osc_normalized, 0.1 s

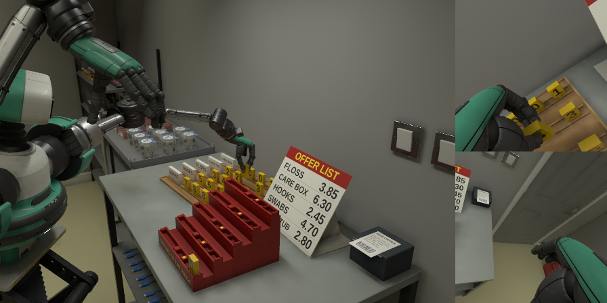R 455 -235 499, 0 0 -100, 100 0 0, 96, tips 15 -12 123, 21 106 124, 4 106 125, -13 107 122, -28 104 102. L 604 501 122, 1 0 -100, -76 -65 -1, 9, tips 15 -35 125, 23 -58 126, 6 -59 125, -10 -41 57, -21 -40 52. Base. Camera 698 -833 660, -11 93 -34, 99 11 -1

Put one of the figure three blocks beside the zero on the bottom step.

[0.000, 0.000, 0.000, 0.000, 0.000, 0.000, -1.00, 0.000, 0.000, 0.000, 0.000, 0.000, 0.000, 0.000, 0.000, 0.000, 0.000, 0.000, 0.000, 0.000, 0.000, 0.000, -0.054, -0.107, 0.061, 0.007, 0.006, -0.013, 1.00, 0.000, 0.000, 0.000, 0.000, 0.000, 0.000, 0.000, 0.000, 0.000, 0.000, 0.000, 0.000, 0.000, 0.000, 0.000, 0.000, 0.000, 0.000]
